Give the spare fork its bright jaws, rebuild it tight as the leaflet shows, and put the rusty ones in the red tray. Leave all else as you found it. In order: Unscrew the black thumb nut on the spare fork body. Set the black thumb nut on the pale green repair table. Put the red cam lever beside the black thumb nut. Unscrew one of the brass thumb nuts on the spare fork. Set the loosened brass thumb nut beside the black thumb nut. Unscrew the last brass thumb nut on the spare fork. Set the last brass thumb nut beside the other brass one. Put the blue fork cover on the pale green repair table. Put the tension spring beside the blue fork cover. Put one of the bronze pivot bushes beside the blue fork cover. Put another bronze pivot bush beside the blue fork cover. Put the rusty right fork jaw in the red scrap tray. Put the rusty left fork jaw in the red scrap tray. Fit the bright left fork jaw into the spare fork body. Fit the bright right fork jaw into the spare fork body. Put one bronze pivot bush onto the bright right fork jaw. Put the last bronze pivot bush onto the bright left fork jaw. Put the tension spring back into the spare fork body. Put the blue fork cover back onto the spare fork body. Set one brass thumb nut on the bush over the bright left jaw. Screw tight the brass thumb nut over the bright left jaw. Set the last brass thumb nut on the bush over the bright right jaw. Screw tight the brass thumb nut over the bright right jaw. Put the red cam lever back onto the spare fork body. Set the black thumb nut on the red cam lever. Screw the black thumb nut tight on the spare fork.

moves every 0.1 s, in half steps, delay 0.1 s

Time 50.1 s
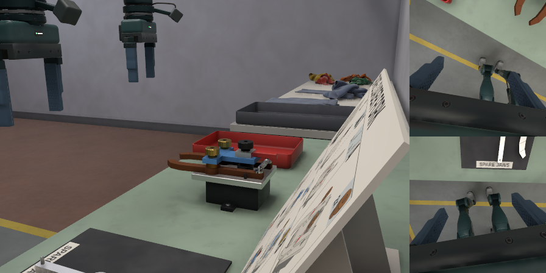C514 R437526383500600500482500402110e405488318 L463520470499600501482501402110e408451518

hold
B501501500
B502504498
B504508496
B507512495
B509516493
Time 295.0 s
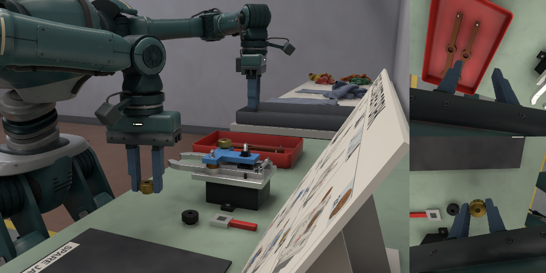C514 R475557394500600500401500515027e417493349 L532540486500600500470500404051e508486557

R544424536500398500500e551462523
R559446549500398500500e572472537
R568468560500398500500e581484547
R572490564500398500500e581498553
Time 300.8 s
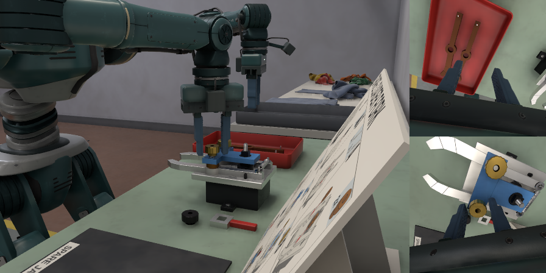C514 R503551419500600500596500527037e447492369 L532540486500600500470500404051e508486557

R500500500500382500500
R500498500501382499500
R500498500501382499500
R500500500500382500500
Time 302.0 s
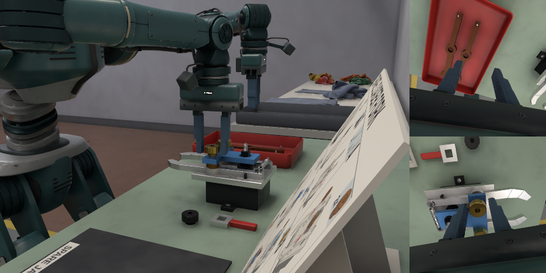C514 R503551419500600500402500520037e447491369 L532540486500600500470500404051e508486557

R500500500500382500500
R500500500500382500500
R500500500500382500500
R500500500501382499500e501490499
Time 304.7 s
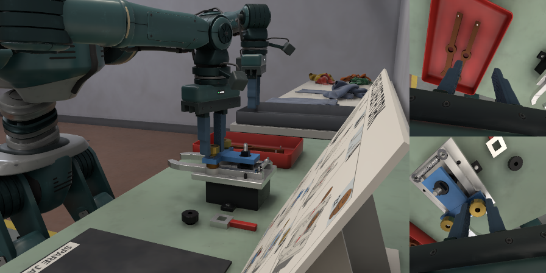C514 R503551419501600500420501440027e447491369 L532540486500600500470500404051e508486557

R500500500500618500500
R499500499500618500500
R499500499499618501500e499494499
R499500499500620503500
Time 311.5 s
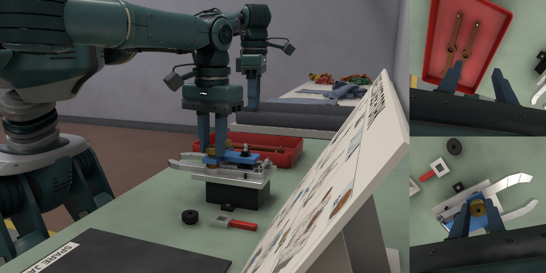C514 R503551419500600500431500572027e447492369 L532540486500600500470500404051e508486557

R500500500500618500500
R500500500499618501500e501496501
R500500500499618501500
R500500500500618500500
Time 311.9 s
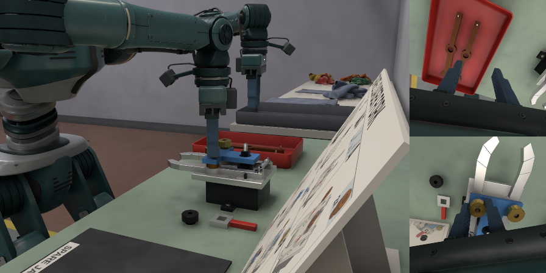C514 R503551419500600500513500599027e447492369 L532540486500600500470500404051e508486557

R500500500500618500500
R500500500499618501500
R500500500499618501500
R500500500499618501500
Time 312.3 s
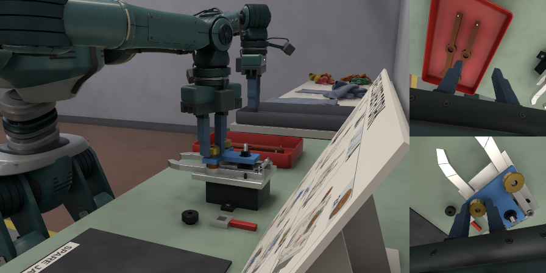C514 R503551419500600500585500553027e447492369 L532540486500600500470500404051e508486557

R500500500500618500500e499496499
R500500500500610500500
R500500500501570501500
R500500500501526501500
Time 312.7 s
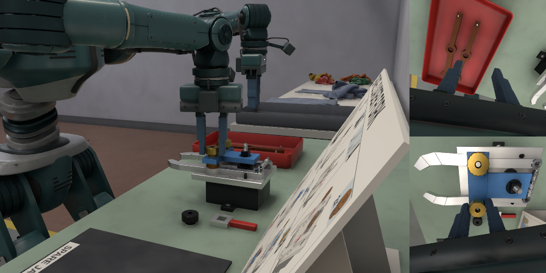C514 R503551419500600500597499474027e447492369 L532540486500600500470500404051e508486557

hold
hold
R500500500500450500511
R500500500500400500500
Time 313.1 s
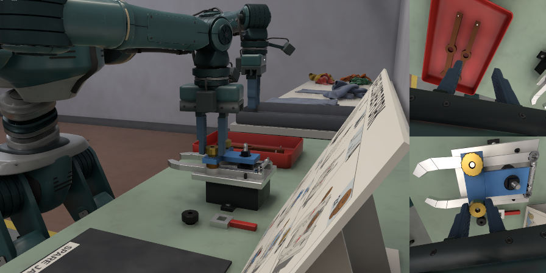C514 R503551419500600500596500473027e447492369 L532540486500600500470500404051e508486557

R500500500500382500500
R499500501500382500500
R500500500500382500500
R500500500500382500500
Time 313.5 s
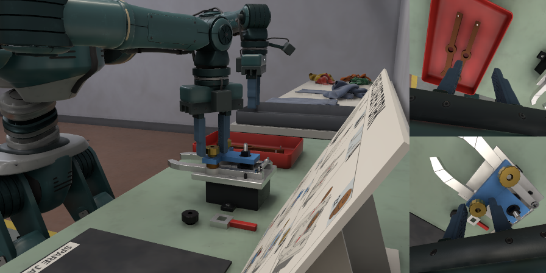C514 R503551419500600500582500557038e447492369 L532540486500600500470500404051e508486557

R500500500500382500500
R500500500500382500500
R500500500500382500500e499496499
R500500500501382499500
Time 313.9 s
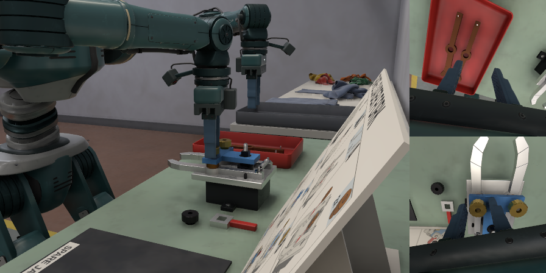C514 R503551419500600500507500600038e447492369 L532540486500600500470500404051e508486557

R500500500503382500500
R500500500500382500500
R500500500500382500500
R500500500500382500500
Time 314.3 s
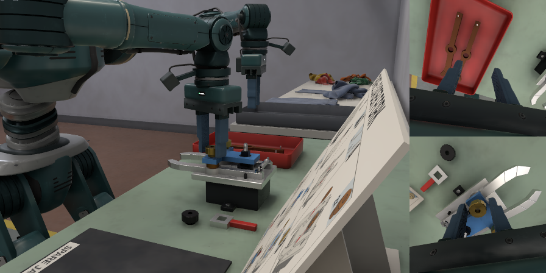C514 R503551419500600500427500568038e447492369 L532540486500600500470500404051e508486557

R500500500501382499500e499496499
R500500500501382499500
R500500500500382500500
R500502500500382500500
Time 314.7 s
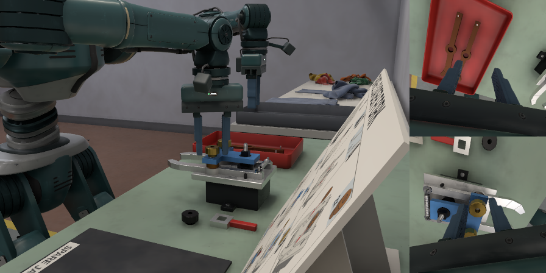C514 R503551419500600500401500486038e447492369 L532540486500600500470500404051e508486557

R500500500500382500500
R500500500500382500500
R500500500500382500500
R500500500500382500500
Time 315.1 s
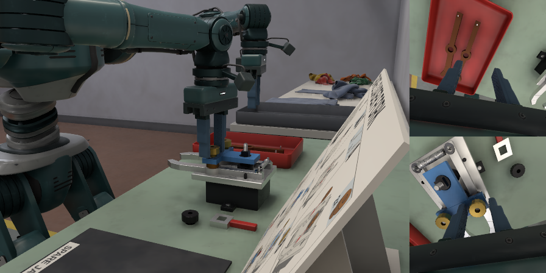C514 R503552419500600500448500414038e447492369 L532540486500600500470500404051e508486557

R500500500500382500500
R500500500500390500500
R500500500500430500500
hold
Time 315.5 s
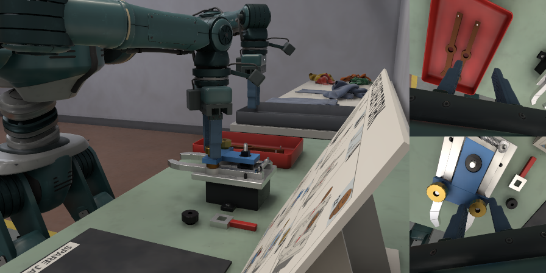C514 R503552419500600500528500404038e447492369 L532540486500600500470500404051e508486557

hold
hold
R500500500501500501482
hold
hold
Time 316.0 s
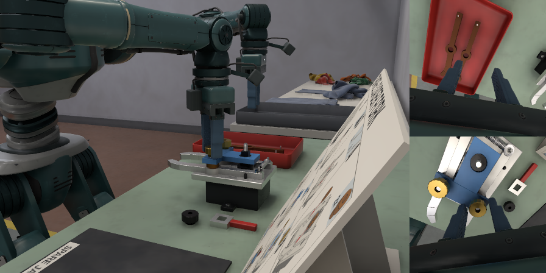C514 R503552419500600500532500405036e447492369 L532540486500600500470500404051e508486557

hold
hold
hold
R500500500499526499490
R500500500499574499500e501492499
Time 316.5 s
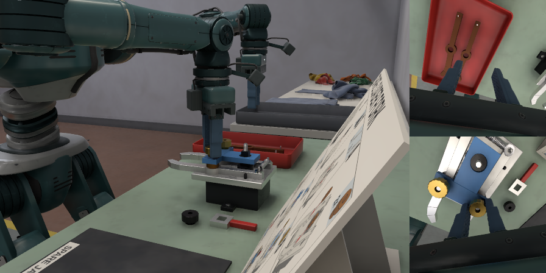C514 R503552419499600500532500405027e447492370 L532540486500600500470500404051e508486557

R500500500500608500500
R500500500500616500500
R500500500500618500500
R500500500499618501500
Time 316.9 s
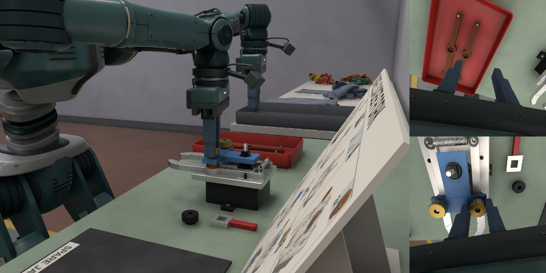C514 R503552419500600500464500407027e447491369 L532540486500600500470500404051e508486557

R500500500499618501500
R500500500499618501500
R500500500499618501500
R499500499499618501500
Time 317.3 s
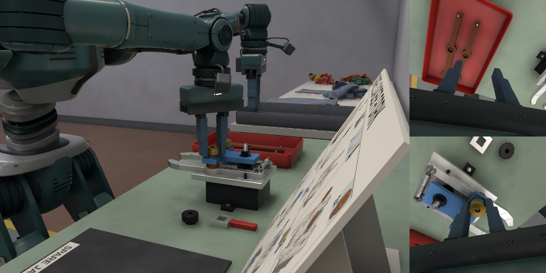C514 R503552419500600500405500469027e447492369 L532540486500600500470500404051e508486557

R499500499500620500500
R499500499501620501500
R499500499500618503500
R499500499500618503500
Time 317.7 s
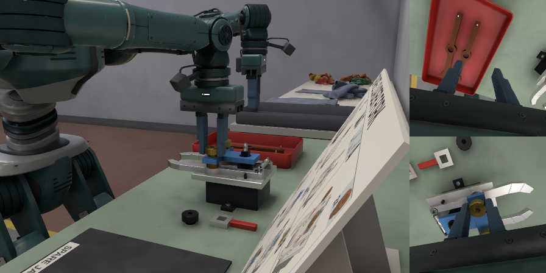C514 R503552419501600500417500555027e447492369 L532540486500600500470500404051e508486557

R499500499499618501500e500494500
R499500499500618500500
R499500499500618500500
R499500499499618501500
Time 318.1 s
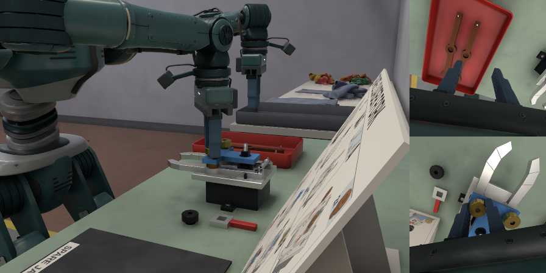C514 R503552419500600500490500600027e447492369 L532540486500600500470500404051e508486557

R500500500500618503500
R499500501500618503500
R499500501499620501500
R499500501499620501500
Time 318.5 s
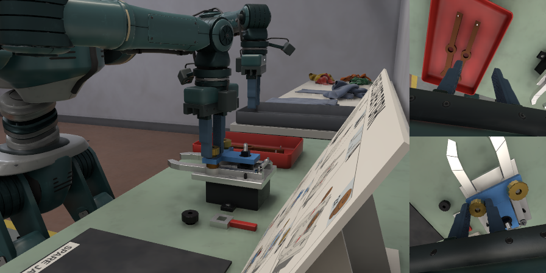C514 R503552419500600500571500570027e447492369 L532540486500600500470500404051e508486557

R500500500499618501500
R500500500499618501500e500494500
R500500500500592503500
R500500500501544501500
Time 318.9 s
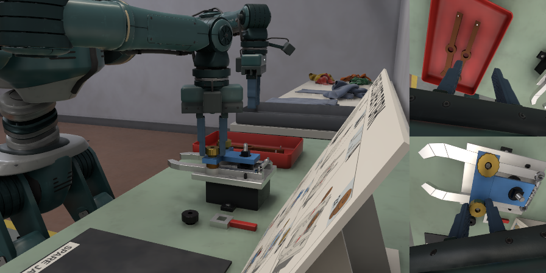C514 R503552419501600500599499488027e447492369 L532540486500600500470500404051e508486557

hold
hold
R500500500500450500510
R500500500500400500500
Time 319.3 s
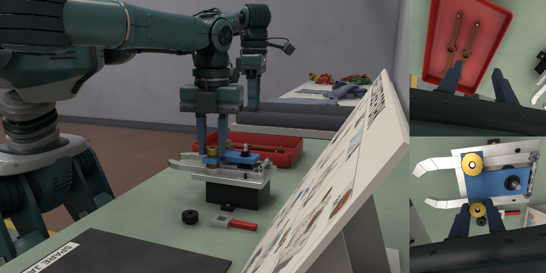C514 R503552419500600500595500469027e447492369 L532540486500600500470500404051e508486557

R500500500500384500500
R500500500500382500500
R500500500500382500500
R500500500501382499500
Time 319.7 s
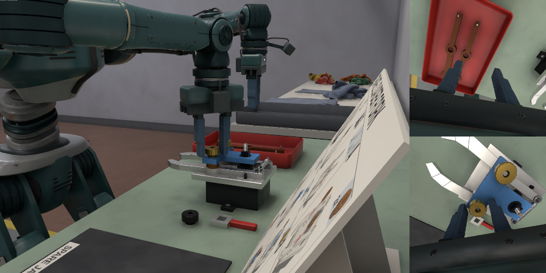C514 R503552419500600500588500548037e447492369 L532540486500600500470500404051e508486557

R500500500501382499500
R500500500500382500500
R500500500500382500500
R500500500501382499500e499496499
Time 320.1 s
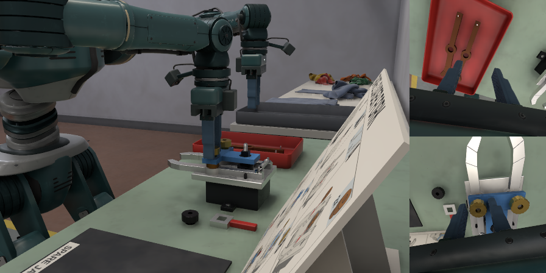C514 R503552419500600500519500598037e447492369 L532540486500600500470500404051e508486557

R500500500501382499500
R500500500500382500500
R500502500500382500500
R500500500500382500500
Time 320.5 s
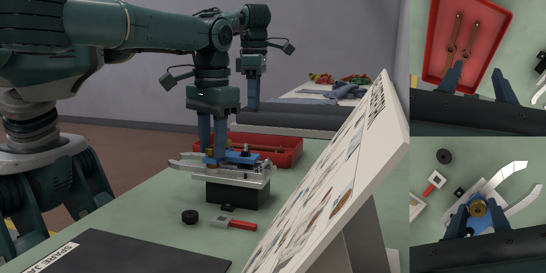C514 R503552419500600500435500576037e447492369 L532540486500600500470500404051e508486557

R500500500501382499500
R500500500501382499500
R500500500500382500500
R500500500500382500500
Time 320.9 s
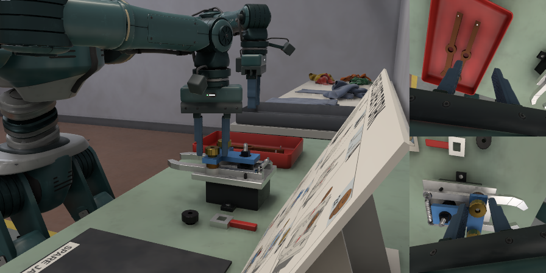C514 R503552419500600500400500498037e447492369 L532540486500600500470500404051e508486557

R500500500500382500500
R500500500501382499500
R500500500501382499500
R500500500500382500500e503490500
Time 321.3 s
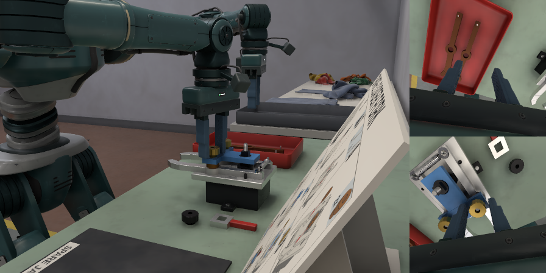C514 R503552419500600500439500421037e447492369 L532540486500600500470500404051e508486557

R500500500500382500500
R500498500500390500500
R500498500500430500500
hold
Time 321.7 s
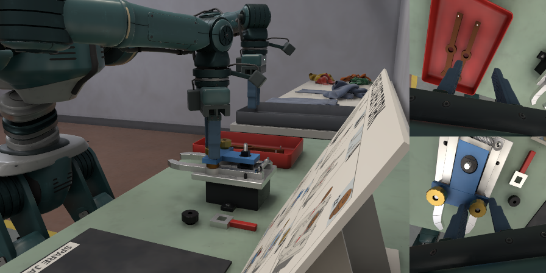C514 R503552419500600500521500402037e447491369 L532540486500600500470500404051e508486557

hold
R500502500500500500500
hold
R500500500500500500483
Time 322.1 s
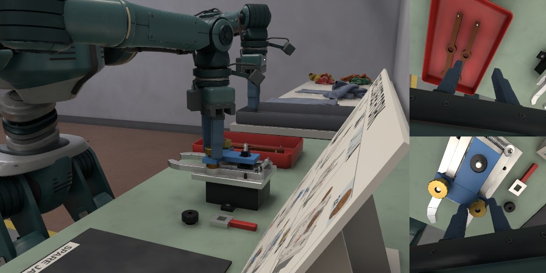C514 R503552419500600500532500405037e447491369 L532540486500600500470500404051e508486557

hold
hold
hold
R500500500500508500500
